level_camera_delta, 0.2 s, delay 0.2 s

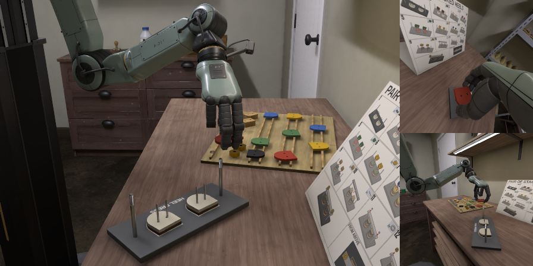R 53 309 800, 1 100 0, 12 0 -99, 52, tips 20 19 149, 31 90 150, 8 90 150, -13 51 67. Base. Camera 452, -1 35 94, 100 2 0

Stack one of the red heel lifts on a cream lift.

R448518435500516501485t501510499i499495499m500494499r500500500 B500500500
